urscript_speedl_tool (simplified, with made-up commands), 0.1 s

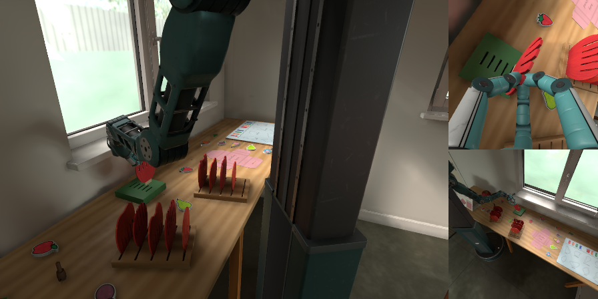R -325 408 888, 23 77 60, 94 0 -35, 0, tips 0 -11 153, 6 4 150, -5 3 150. Base. Camera 1353, 0 38 92, 100 -1 0

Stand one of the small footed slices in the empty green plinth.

speedl(in_tool([-0.032, 0.000, 0.039, 0.00, 0.00, 0.00]), a=5)
rq_move(244)
set_thumb([0.000, 0.000, 0.000])
set_index([0.000, 0.000, 0.000])
set_middle([0.000, 0.000, 0.000])
set_base([0.000, 0.000, 0.00])
